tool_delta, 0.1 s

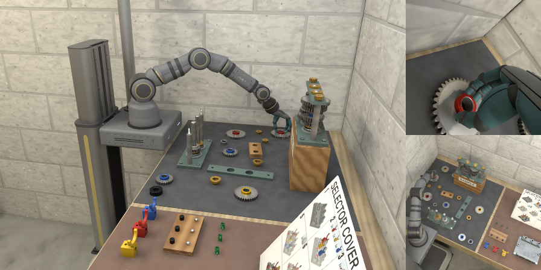R 362 632 1451, 0 100 0, 100 0 0, 26, tips 13 20 104, 22 58 105, 5 58 105. Base. Camera 1478, 0 41 91, 100 0 0

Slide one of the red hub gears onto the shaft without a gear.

R500499490500500498486t504534485i496481493m499482493
